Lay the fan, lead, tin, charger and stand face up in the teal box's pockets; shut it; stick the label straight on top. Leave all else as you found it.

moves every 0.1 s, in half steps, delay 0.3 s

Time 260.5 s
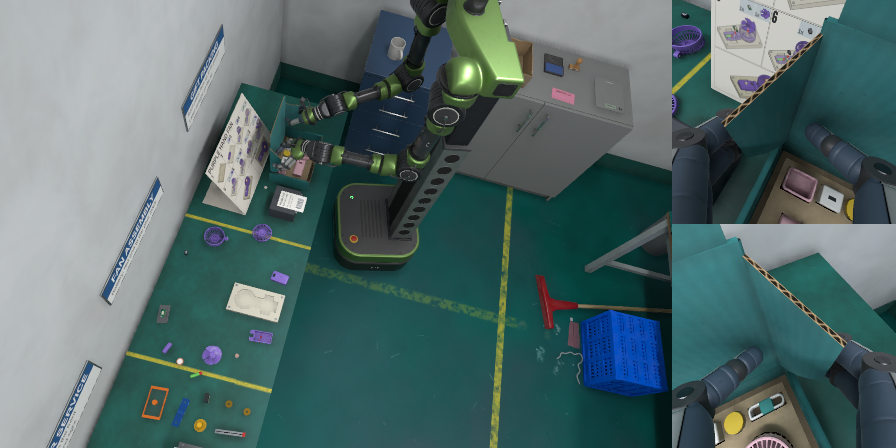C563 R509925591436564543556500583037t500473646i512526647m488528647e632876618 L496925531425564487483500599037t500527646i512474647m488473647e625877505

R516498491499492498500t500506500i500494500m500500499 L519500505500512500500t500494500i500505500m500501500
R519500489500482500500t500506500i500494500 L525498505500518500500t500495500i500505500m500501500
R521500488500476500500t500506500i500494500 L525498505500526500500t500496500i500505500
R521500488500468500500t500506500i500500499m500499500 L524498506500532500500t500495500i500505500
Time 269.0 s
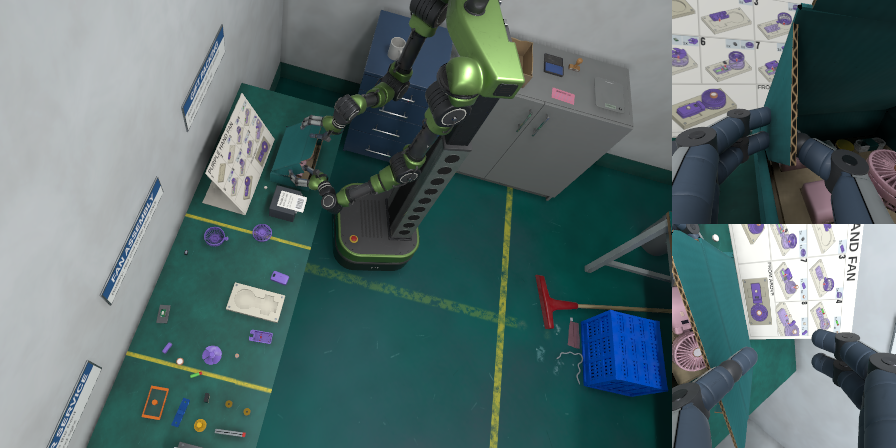C563 R526895550423562517440421513047t500468646i512532647m488532647e614875603 L515939528412512547547500588000t500498641i512482646m488482645e620876502

R535544494499500493500
R529554494497500490500t500499500
R519562497496500485500
R508566501496500483500t500496501
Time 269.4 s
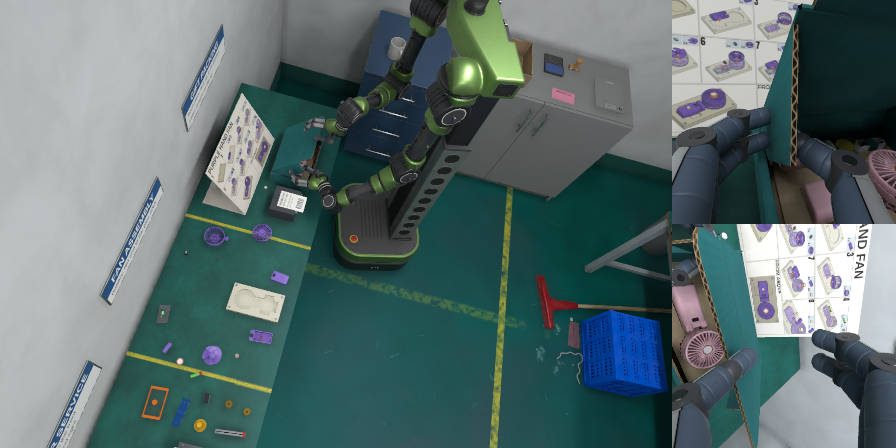C563 R531900549424562517439422513046t500469645i512532647m488532647e617876605 L515939528412512547547500588000t500498641i512482646m488482645e620876502

R495568504495500481500t500494501
R485566507495500478500
R474562509495500478500t500492501
R468554511495500475500
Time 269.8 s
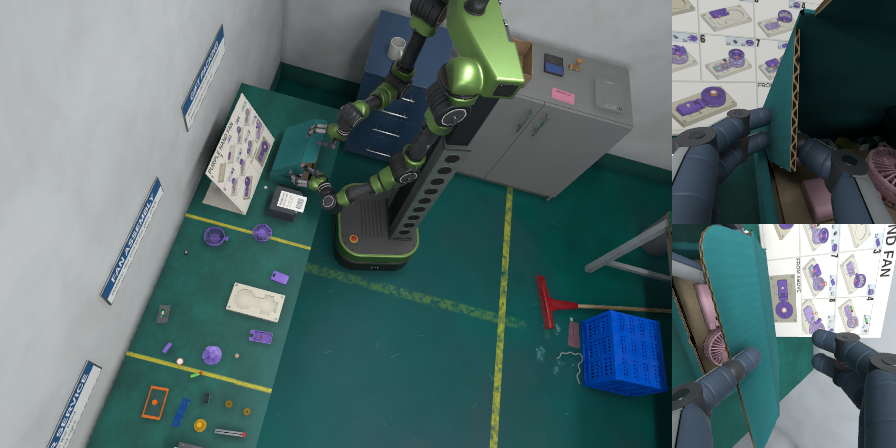C563 R534908548429568516433427515043t500472645i512532647m488532647e617876606 L515940528412512547547500588000t500498641i512482646m488482645e619876502

R462544511495500475500t500491502
R462534511495500475500
R463526512495500478500t500493501
R469518510495500481500
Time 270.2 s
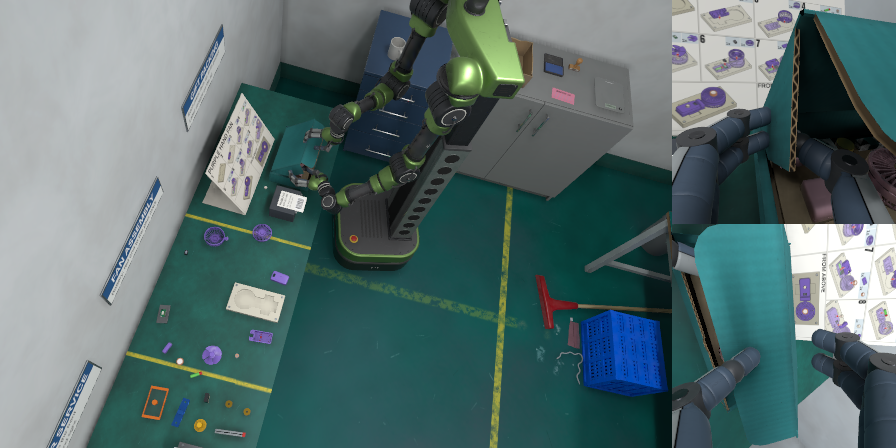C563 R530917549438577514425436517045t500470645i512532647m488532647e613875603 L515940528412512547547500588000t500498641i512482646m488482645e619876502

R482508507497500490500
R498502504500500500500t500501500
hold
Rt500503500
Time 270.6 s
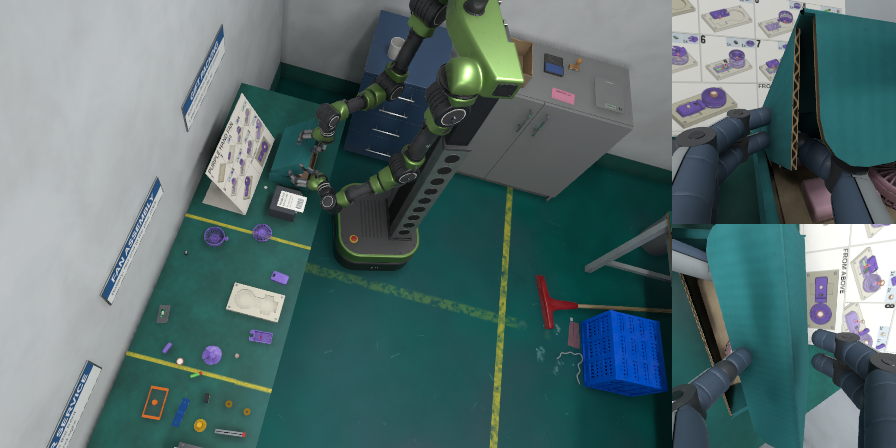C563 R525921550448585512417447518052t500462646i512532647m488531647e607874601 L515939528412512547547500588000t500498641i512482646m488482645e619876502

hold
R501500502t500503500
Rt500503500
Rt500503500
